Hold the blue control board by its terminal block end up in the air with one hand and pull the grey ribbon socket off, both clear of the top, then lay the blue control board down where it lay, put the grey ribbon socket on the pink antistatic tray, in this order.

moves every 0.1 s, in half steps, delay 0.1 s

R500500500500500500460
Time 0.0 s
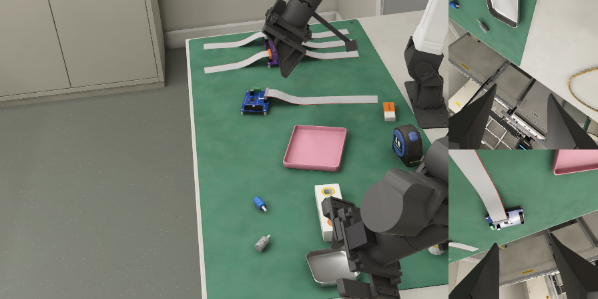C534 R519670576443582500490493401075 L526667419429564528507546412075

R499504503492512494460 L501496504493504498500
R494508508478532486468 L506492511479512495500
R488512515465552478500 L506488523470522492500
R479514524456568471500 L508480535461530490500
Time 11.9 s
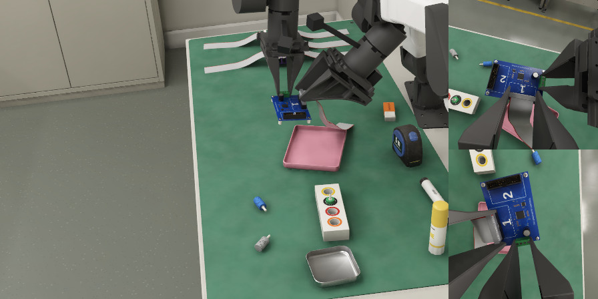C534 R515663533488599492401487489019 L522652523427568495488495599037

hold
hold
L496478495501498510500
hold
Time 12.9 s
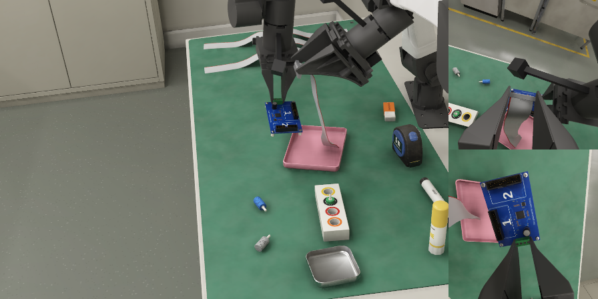C534 R512668539488599505401489490019 L521639520420560497487487598037

R487548604487506486500 L499506503499500498500
R485554622484508484500 L500544513499502485500
R481554629482510485500 L500590523500504468500
R476550633482510489500 L502638535498506452500
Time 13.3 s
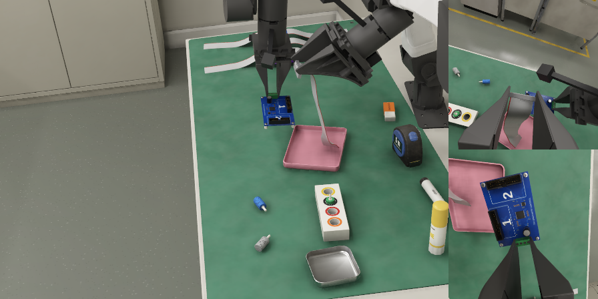C534 R510673554493600501400493497019 L521640519420560497487487598037

R470544633481512494500 L502676544498506439500
R466542628481510500500 L504688541497504436500
R461538619482510504500 L509678537497504437500
R456534611484510508500 L511652530500504445500
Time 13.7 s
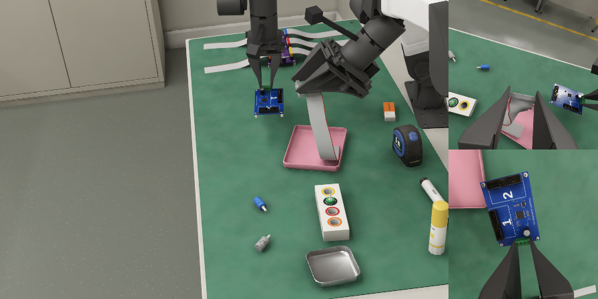C534 R508680573499600496400499507019 L520658523434575496485493599037

R455534602486510509500 L512624528503504453500
R459538595488508508500 L508598523504502463500
R464542585489508506500 L505580520503500472500
R472548571 L501560516501500478500
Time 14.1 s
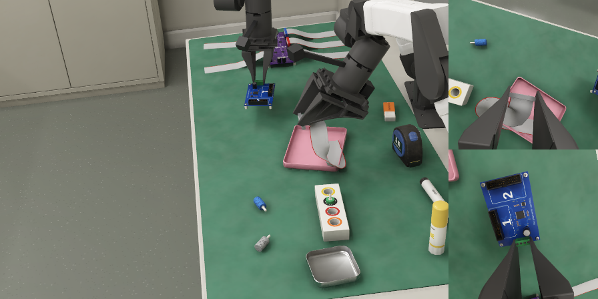C534 R505685588497600491401498514019 L522673525450586495485497599037

R477552555493502505500
R488558534494500502500
R498560518494498500500 L500514511
R504556505493498498500
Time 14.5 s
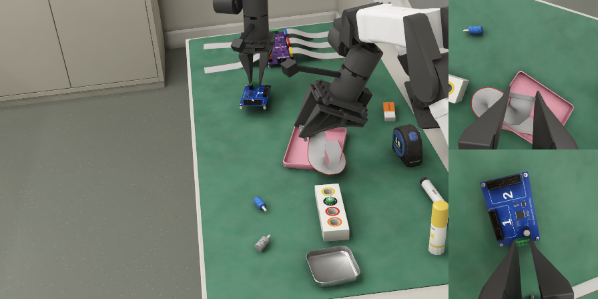C534 R503691596497599489401499517019 L522678526455589495484498599037

R511552496
R514544493
R511532494494500496500
hold
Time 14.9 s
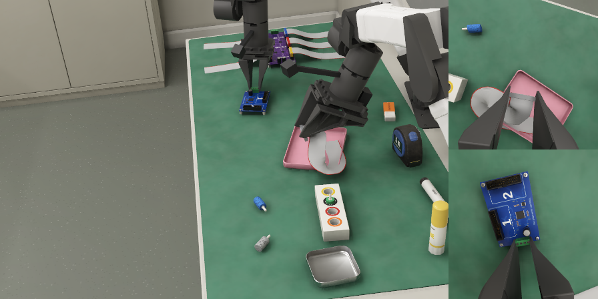C534 R503695597497599487401499517019 L522678526456590495484498599037

R511532496
R511530496498498494515 L497512510
R509524497499498496500 L505528521499500498500
R510516499 L512544536497498497500
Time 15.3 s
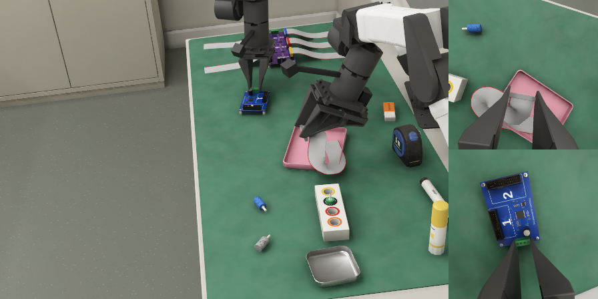C534 R502695597495599487402497517034 L522678526456590495484498599037

R512512498500498494500 L517558549
R512504498501500496500 L516568554496498499500
R514478497503500501500 L516570552
R518448498505500509500 L513566544498500501500
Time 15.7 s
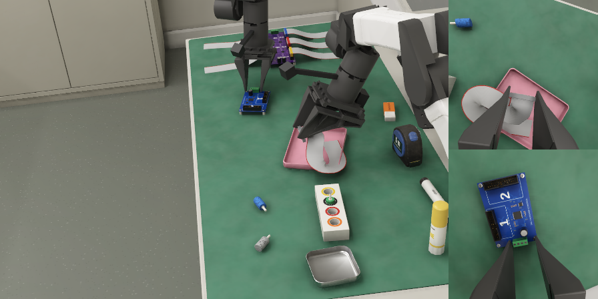C534 R502695596495599487402497517034 L523684532456590495484497599037

R527416497510502518500 L505560534501500504500
R535386498513502525500 L500558523
R538372500515502531500 L498554511501498504500
R540382501514504529500 L499554503497498503500
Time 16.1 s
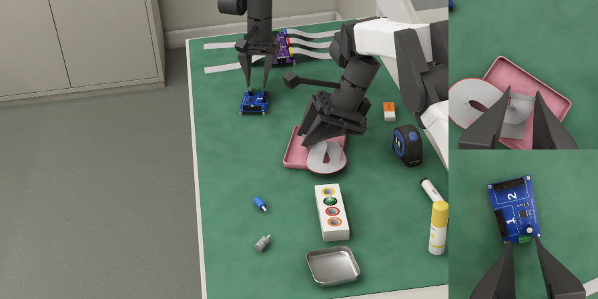C534 R504687596489599490402491517034 L524690536456590495485498599037

R539420501 L501550496
R534460501505502509500
hold
hold
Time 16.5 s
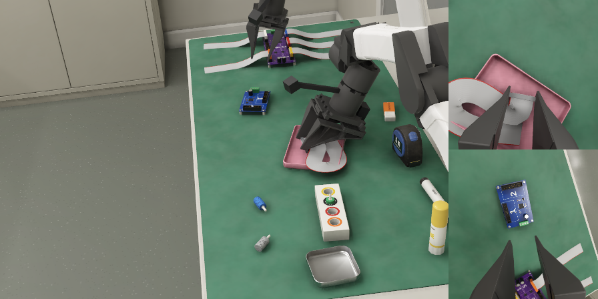C534 R507673596477597496404478518034 L524692537455589496485497599037

R515502499501500497540 L501528496496498499538
R511498500502500499540 L499518498498500501500
R509496501502500499532 L497512499
L497500499501500502500
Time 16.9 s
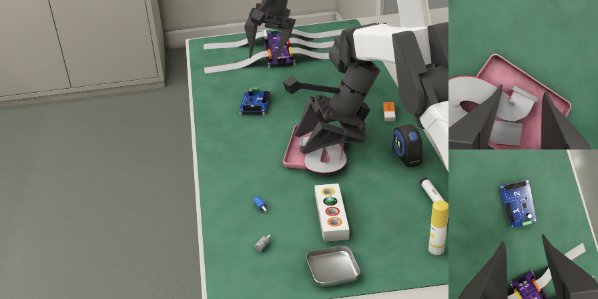C534 R508674596478597495404479518074 L524693537455589496485497599075

L501470497505500502500
L504434494508500504500
L512402487515502506500
L519370483522502507500
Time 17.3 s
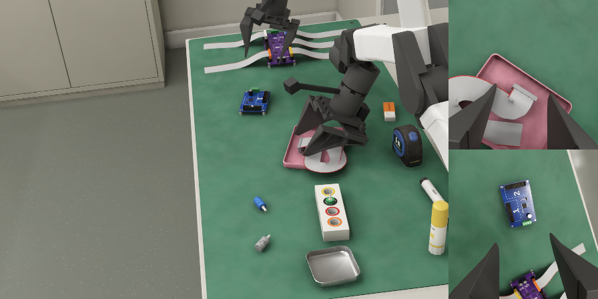C534 R508674596478597495404479518075 L524692537455589496485497599075

L525354474524502509500
L528362476524502509500
L523400481519502506500
hold
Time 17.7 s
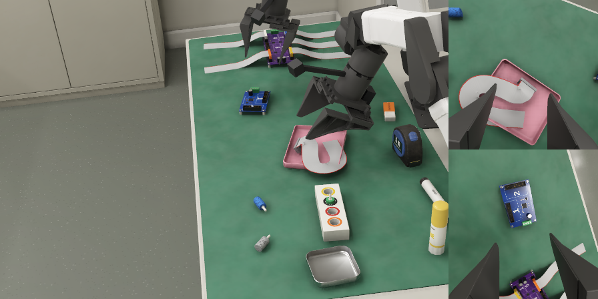C534 R508674596478597495404479518075 L526675533453588504486488598075

hold
hold
hold
hold
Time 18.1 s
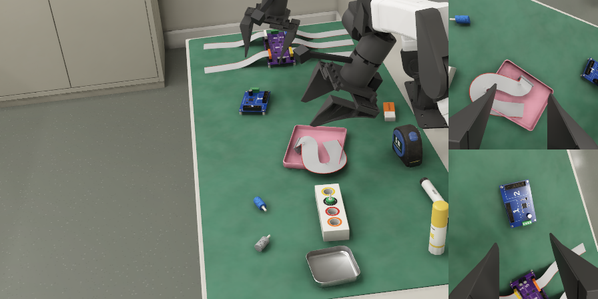C534 R508674596478597495404479518075 L527672532452588506486486598075

hold
hold
hold
hold
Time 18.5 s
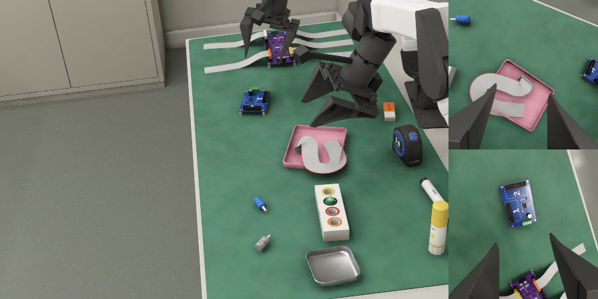C534 R508674596478597495404479518075 L527672532452588506486486598075

hold
hold
hold
hold
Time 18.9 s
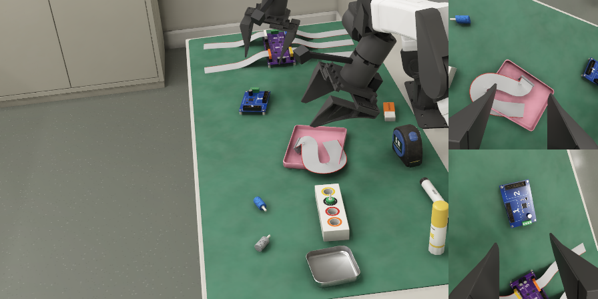C534 R508674596478597495404479518075 L527672532452588506486486598075

done
